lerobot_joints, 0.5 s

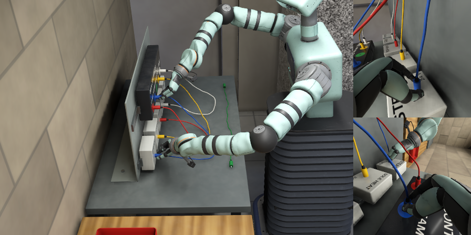R joints 112 32 -105 81 51 -20 17, 639 79 219, 79 1 -61, -1 100 1, 2, tips 12 28 104, 14 49 105, 5 37 55. L joints 57 61 -63 77 -57 24 53, 645 260 54, 78 -2 -63, 2 100 -1, 11, tips 13 -22 104, 13 -56 105, 6 -37 62. Torso joints 245. Base. Camera 419 1623 1117, 9 -83 -54, -100 -6 -7
{"right_j1.pos": 111.9, "right_j2.pos": 31.5, "right_j3.pos": -105.0, "right_j4.pos": 80.6, "right_j5.pos": 51.1, "right_j6.pos": -20.4, "right_j7.pos": 17.0, "right_grip.pos": 3, "right_thumb_x.pos": 12.4, "right_thumb_y.pos": 28.4, "right_thumb_z.pos": 104.1, "right_index_x.pos": 13.6, "right_index_y.pos": 49.2, "right_index_z.pos": 105.2, "right_middle_x.pos": 5.3, "right_middle_y.pos": 37.4, "right_middle_z.pos": 54.7, "left_j1.pos": 56.6, "left_j2.pos": 61.4, "left_j3.pos": -63.0, "left_j4.pos": 77.2, "left_j5.pos": -57.3, "left_j6.pos": 24.1, "left_j7.pos": 52.7, "left_grip.pos": 14, "left_thumb_x.pos": 12.8, "left_thumb_y.pos": -22.4, "left_thumb_z.pos": 104.3, "left_index_x.pos": 13.1, "left_index_y.pos": -55.9, "left_index_z.pos": 105.1, "left_middle_x.pos": 5.5, "left_middle_y.pos": -36.7, "left_middle_z.pos": 61.9, "t1.pos": 245.3, "forward.pos": 0.0, "left.pos": 0.0, "turn_left.pos": 0.0}

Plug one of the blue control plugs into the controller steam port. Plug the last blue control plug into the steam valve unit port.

{"right_j1.pos": 112.7, "right_j2.pos": 30.2, "right_j3.pos": -107.3, "right_j4.pos": 77.4, "right_j5.pos": 53.1, "right_j6.pos": -17.0, "right_j7.pos": 14.8, "right_grip.pos": 0, "right_thumb_x.pos": 15.7, "right_thumb_y.pos": 56.4, "right_thumb_z.pos": 90.4, "right_index_x.pos": 18.4, "right_index_y.pos": 23.3, "right_index_z.pos": 91.0, "right_middle_x.pos": 5.3, "right_middle_y.pos": 37.4, "right_middle_z.pos": 53.1, "left_j1.pos": 56.7, "left_j2.pos": 61.0, "left_j3.pos": -62.9, "left_j4.pos": 76.4, "left_j5.pos": -57.2, "left_j6.pos": 24.5, "left_j7.pos": 52.4, "left_grip.pos": 14, "left_thumb_x.pos": 12.6, "left_thumb_y.pos": -22.5, "left_thumb_z.pos": 104.3, "left_index_x.pos": 13.0, "left_index_y.pos": -55.2, "left_index_z.pos": 105.0, "left_middle_x.pos": 5.5, "left_middle_y.pos": -36.9, "left_middle_z.pos": 61.3, "t1.pos": 245.3, "forward.pos": -0.1, "left.pos": 0.0, "turn_left.pos": 0.0}
